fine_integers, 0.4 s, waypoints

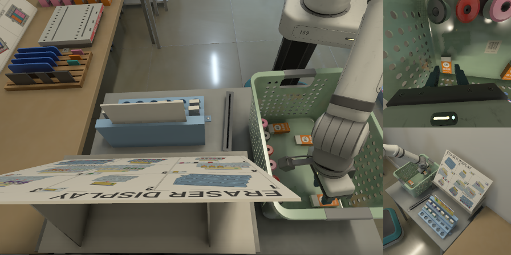R 713 58 859, 13 28 -95, -91 -35 -22, 36. Camera 932 -164 1427, -45 -22 -86, -32 94 -7
71291,5824,85876,-23568,15733,719,3603

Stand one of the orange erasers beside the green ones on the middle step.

71587,6358,85100,-23269,15779,1087,3603
